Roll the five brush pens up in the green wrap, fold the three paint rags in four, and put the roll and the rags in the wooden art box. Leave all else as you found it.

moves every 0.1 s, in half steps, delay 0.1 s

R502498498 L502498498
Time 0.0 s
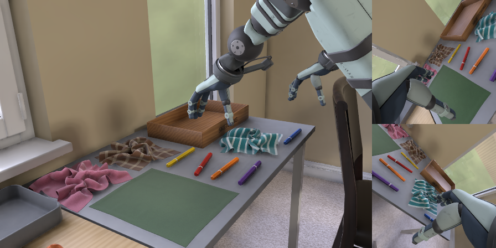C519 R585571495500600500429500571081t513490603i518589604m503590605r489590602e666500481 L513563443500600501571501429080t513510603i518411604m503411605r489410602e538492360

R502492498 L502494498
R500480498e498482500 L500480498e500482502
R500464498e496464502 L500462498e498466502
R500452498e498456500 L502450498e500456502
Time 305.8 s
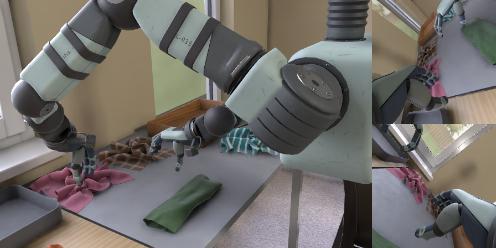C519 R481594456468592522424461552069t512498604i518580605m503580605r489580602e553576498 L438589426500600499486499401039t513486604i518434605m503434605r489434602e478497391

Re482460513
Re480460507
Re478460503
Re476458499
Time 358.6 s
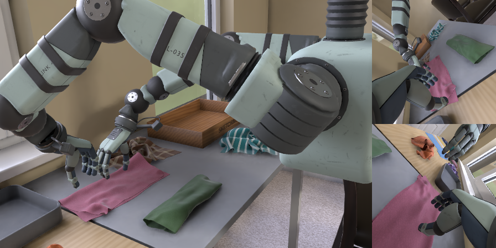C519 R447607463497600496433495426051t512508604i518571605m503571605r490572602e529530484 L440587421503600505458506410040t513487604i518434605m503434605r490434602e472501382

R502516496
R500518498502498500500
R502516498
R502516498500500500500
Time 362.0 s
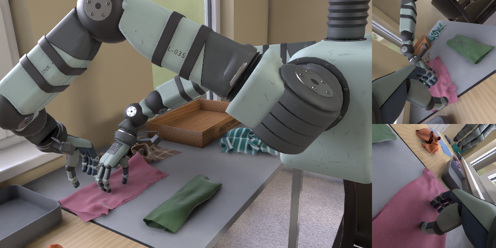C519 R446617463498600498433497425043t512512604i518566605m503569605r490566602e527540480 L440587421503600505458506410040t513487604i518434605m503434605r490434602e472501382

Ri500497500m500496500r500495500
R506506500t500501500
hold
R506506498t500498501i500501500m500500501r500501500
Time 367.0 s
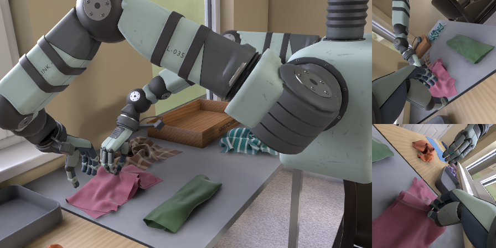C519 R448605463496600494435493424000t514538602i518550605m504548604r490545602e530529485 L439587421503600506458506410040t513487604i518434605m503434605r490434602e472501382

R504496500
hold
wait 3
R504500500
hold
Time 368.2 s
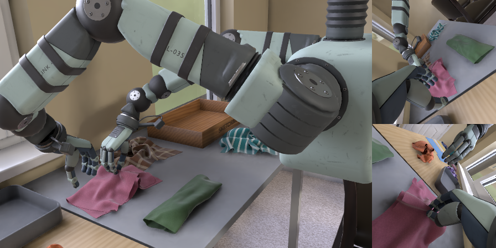C519 R448605463496600494435493424000t514538602i518550605m504548604r490544602e530528485 L439587421503600505458506410040t513487604i518434605m503434605r490434602e472501382

R506462498500498500500
R508458498
R508454500502498498500
R508456498502498498500
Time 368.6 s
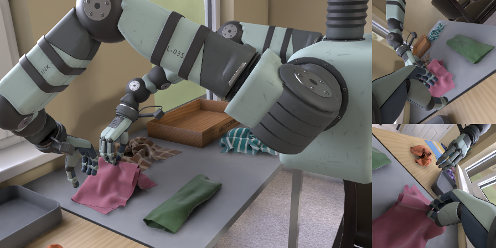C519 R449597462496600494436493423000t514538602i518550605m504548604r490544602e531523486 L439587421503600505458506410040t513487604i518434605m503434605r490434602e472501382

R510458496
R512462498500498500500
R514464498500496500500
R520466495
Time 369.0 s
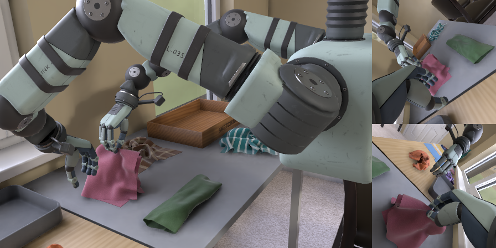C519 R450588462497600495437494423000t514538602i518550605m504548604r490544602e533516486 L439587421503600506458506410040t513487604i518434605m503434605r490434602e472501382

R526464493502498498500
R532464493502498498500
R536466491500496500500
R536468491500496500500
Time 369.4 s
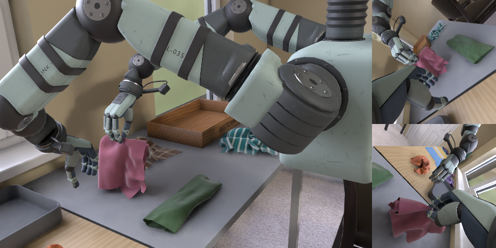C519 R455581461498600496439496421000t514538602i518550605m504548604r490544602e537507486 L439587421503600505458506410040t513487604i518434605m503434605r490434602e472501382

R536470493
R534474493500498498500
R530476493
R522482493500498500500
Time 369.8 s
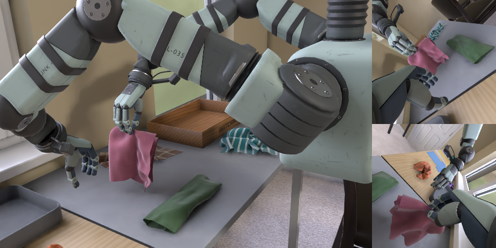C519 R463575459498600496440496420000t514538602i518550605m504548604r490544602e542499488 L440587421503600505458506410040t513487604i518434605m503434605r490434602e472501382

R516488498
R510494500
hold
hold
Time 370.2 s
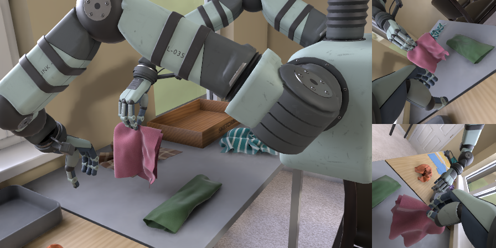C519 R466572458498600496441496419000t514538602i518550605m504548604r490544602e545496488 L439587421503600505458506410040t513487604i518434605m503434605r490434602e472501382

hold
hold
R504498500
hold
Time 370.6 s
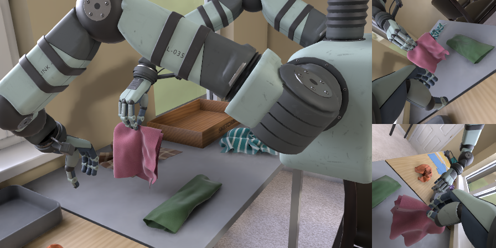C519 R466572458498600496441496419000t514538602i518550605m504548604r490544602e545496488 L439587421503600505458506410040t513487604i518434605m503434605r490434602e472501382

hold
hold
hold
hold
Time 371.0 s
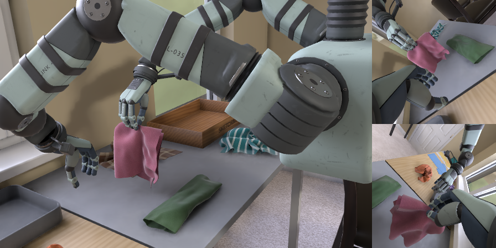C519 R466572458498600496441496419000t514538602i518550605m504548604r490544602e545496488 L439587421503600505458506410040t513487604i518434605m503434605r490434602e472501382

R514498494 L506498502
R524498485500498500500e510494506 L508496504
R533498479 L508494508
R539500477 L510494510
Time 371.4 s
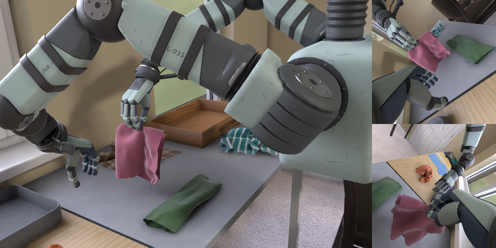C519 R468572457499600496442496419000t514538602i518550605m504548604r490544602e546495488 L440587421503600506458506410040t513487604i518434605m503434605r490434602e473501382

R543500473500498502500 L512496512
R545500471 L512496514
R547500471 L512494514
R545500473 L512494514
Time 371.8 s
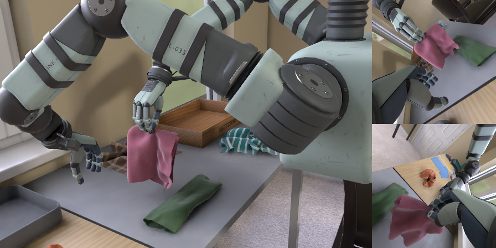C519 R477572451498600497443496418000t514538602i518550605m504548604r490544602e551490488 L442586424503600505458506410040t513487604i518434605m503434605r490434602e474500384

R541500475500498500500 L512494516
R537502479 L512494516
R536506487 L512494514
R536508497498500500500 L514494514
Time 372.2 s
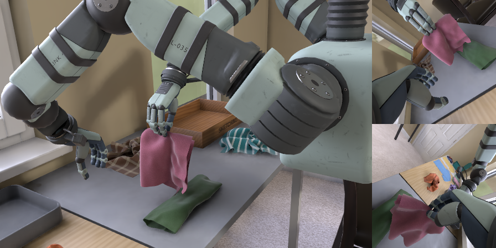C519 R486573446498600497443496418000t514538602i518550605m504548604r490544602e555486487 L444585427503600505458506410040t513487604i518434605m503434605r490434602e475498386

R540514507 L514492516
R545520517498500500500 L515492518
R547524525498500502500 L515494518
R547526529496500502500 L514494516
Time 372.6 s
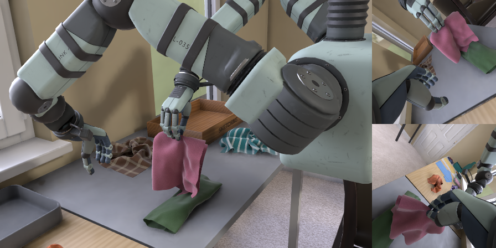C519 R494576447498600496443495418000t514538602i518550605m504548604r490544602e559485490 L446584431503600505458506410040t513487604i518434605m503434605r490434602e477497388

R543524533496500502500 L514494516
R539520535498500502500e525516537 L514494516
R535518535498500502500 L512492516
R533516535498500502500 L512492516
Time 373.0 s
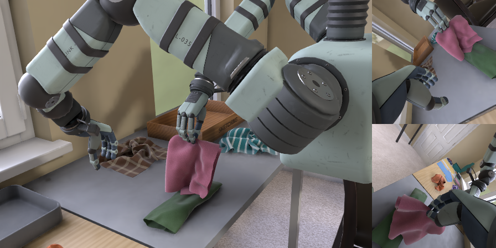C519 R504582455495600493443492418000t514538602i518550605m504548604r490544602e566488500 L449583435503600505458506410040t513487604i518434605m503434605r490434602e479495391

R531512537496500502500 L512494514
R531510539496500502500 L512494514
R533512539496500502500 L514494516
R531512539496500502500 L514494516
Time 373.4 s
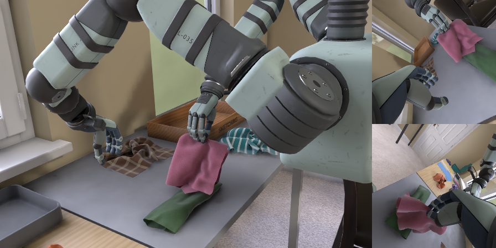C519 R509585462494599491444489418000t514538602i518550605m504548604r490544602e571490504 L451582438503600505458506410040t513487604i518434605m503434605r490434602e481494392

R531512539496500502500 L512494514
R529514539496500504500 L512494514
R531516537496500504500 L512494516
R531518539496500504500 L514494516
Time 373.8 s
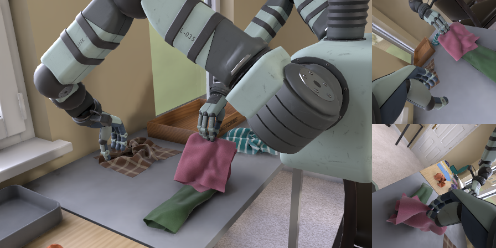C519 R515587471491599487444484419000t514538602i518550605m504548604r490544602e578493510 L454581441503600505458506410040t513487604i518434605m503434605r490434602e482493394

R529518539494500504500 L514492516
R529520537494500504500 L514492516
R529520535494500504500 L512494516
R527520533494500504500 L512494514
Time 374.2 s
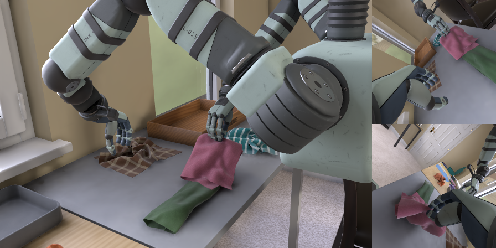C519 R522592481488598482445478420000t514538602i518550605m504548604r490544602e586499516 L457580446503600505458506410040t513487604i518434605m503434605r490434602e485492396

R527522531494500504500 L512494514
R525526531494500504500 L514494516
R525528529494500504500 L515492518
R525530529494500504500 L515492518
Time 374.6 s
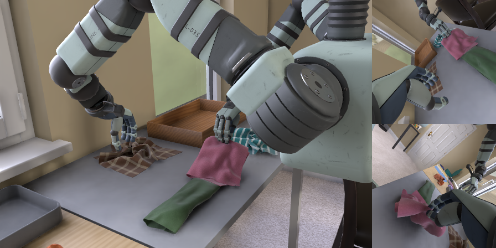C519 R526597487485596478445473421000t514538602i518550605m504548604r490544602e590503519 L459579449503600505458506410040t513487604i518434605m503434605r490434602e486491398

R523530527494500504500 L512494516
R519528523496500504500 L512494514
R514522516496500502500 L510494510
R510514510498500502500 L508496506
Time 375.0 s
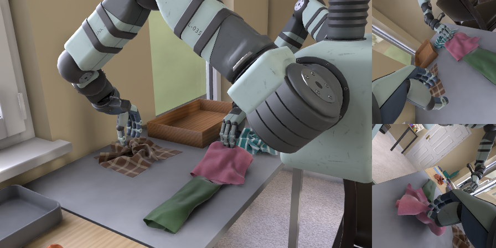C519 R531603493481595473446467422000t514538602i518550605m504548604r490544602e592510522 L462577453503600505458506410040t513487604i518434605m503434605r490434602e488491400

R504506504
R502500500500500500500
hold
hold
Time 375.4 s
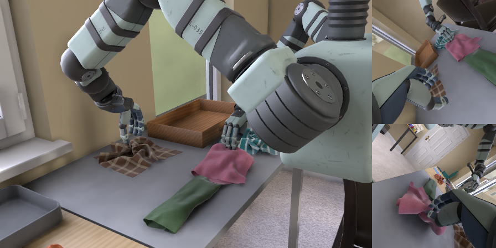C519 R532606495481594472446466423000t514538602i518550605m504548604r490544602e593513523 L463577454503600505458506410040t513487604i518434605m503434605r490434602e489490400

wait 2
R498498496 L500500496
L498500496
R498498496
hold
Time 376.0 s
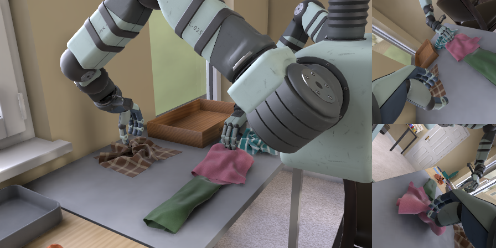C519 R532606495481594472446466423000t514538602i518550605m504548604r490544602e593513523 L462577454503600505458506410040t513487604i518434605m503434605r490434602e489491400

hold
hold
hold
hold
hold
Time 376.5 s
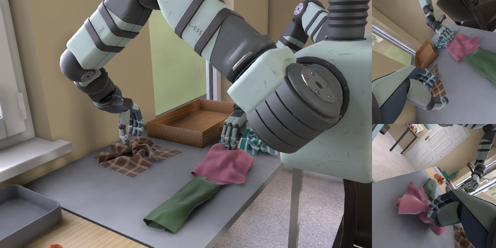C519 R531605495481594472446466423000t514538602i518550605m504548604r490544602e593513523 L462577454503600505458506410040t513487604i518434605m503434605r490434602e489491400

hold
R504502500498500502500
R506506504
R508510508498500502500
R508514510498500502500
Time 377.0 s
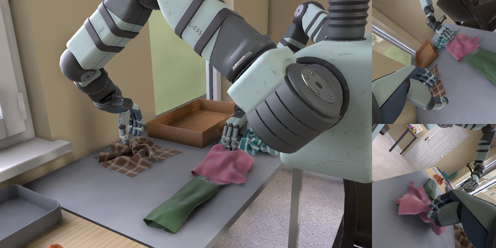C519 R532607496480594471447465423000t514538602i518550605m504548604r490544602e593514523 L462577454503600505458506410040t513487604i518434605m503434605r490434602e489491400

R510516510496500502500
R510514510496500502500
R510514510496500502500
R510514510498500502500
